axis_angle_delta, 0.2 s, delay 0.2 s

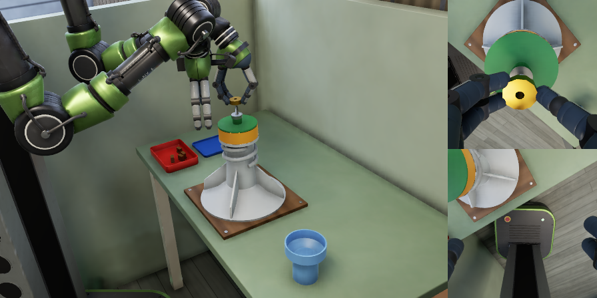R 423 25 351, 0 0 -100, 11 -99 0, 118, tips 0 -68 145, 12 67 147, -12 67 147. L 491 163 322, 0 0 -100, 95 -31 0, 25, tips 0 21 145, 12 -20 146, -12 -21 146. Base. Camera 580 -921 759, -11 87 -47, 99 8 -8

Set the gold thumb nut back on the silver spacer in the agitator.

right position: 0.0 0.1 0.0; gripper: 11.8; thumb: 0.0 0.0 0.0
left position: 0.1 -0.2 -0.2; rotation: -0.09 0.99 0.13 0.1; gripper: 1.0; thumb: 0.0 -1.1 -0.3; index: 0.0 1.0 -0.3; middle: 0.0 0.9 -0.3
base: 0.0 0.0 0.0
